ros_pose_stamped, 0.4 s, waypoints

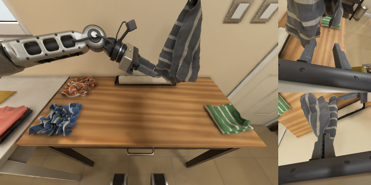R 447 -144 1261, 29 0 -96, 20 98 5, 3. L 438 -50 1053, 0 -86 -50, -100 0 1, 41. Base. Head 0 46. Camera 121 0 1258, 70 0 -72, 0 -100 0
right_pose: {position: {x: 0.4470, y: -0.1444, z: 1.2613}, orientation: {x: 0.102, y: 0.984, z: 0.013, w: 0.145}}
right_gripper: {position: 0.0025}
left_pose: {position: {x: 0.4383, y: -0.0503, z: 1.0532}, orientation: {x: 0.616, y: -0.610, z: 0.350, w: 0.354}}
left_gripper: {position: 0.0410}
base: {forward: 0.0000, left: 0.0000, turn_left: 0.000}
head: {pan: 0.000, tilt: 0.799}

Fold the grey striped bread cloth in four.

right_pose: {position: {x: 0.4469, y: -0.1444, z: 1.2614}, orientation: {x: 0.102, y: 0.984, z: 0.012, w: 0.146}}
right_gripper: {position: 0.0020}
left_pose: {position: {x: 0.4308, y: -0.0754, z: 1.0559}, orientation: {x: 0.581, y: -0.575, z: 0.405, w: 0.409}}
left_gripper: {position: 0.0320}
